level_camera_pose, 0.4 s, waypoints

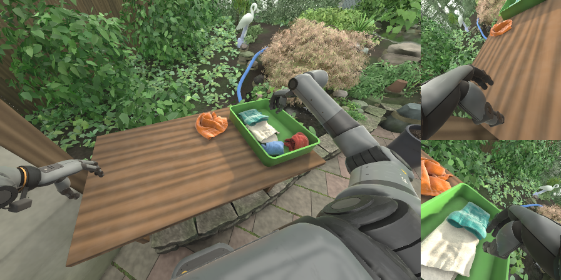R 345 435 626, 0 100 0, -33 0 94, 20, tips 17 29 123, 25 65 124, 6 66 124, -14 65 121. L -424 457 218, 0 100 1, -35 1 -93, 69, tips 16 -4 124, 27 -90 125, 6 -90 125, -16 -90 121. Base. Camera 580, 0 73 68, 100 0 0
R586609407500600500467500594020t500500500i500500500m500500500r500500500 L394614304500600501465501407069t500500500i500500500m500500500r500500500 B500500500

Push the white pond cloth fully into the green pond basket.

R594614400502600493467508594018t500503500i500499500m500497501r500498500 L394614304500600501465501407070
